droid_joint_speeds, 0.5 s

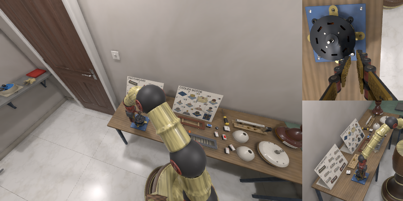R joints -39 35 20 86 0 38 -38, 519 400 97, 0 0 -100, -98 22 0, 17. Torso joints 271. Base. Camera 54 202 958, 64 4 -77, 7 -100 0

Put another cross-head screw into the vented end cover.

[0.18, -0.19, -0.03, 0.10, -0.01, 0.12, -0.17, 0.84, 0.000, 0.000, 0.000, 0.000]
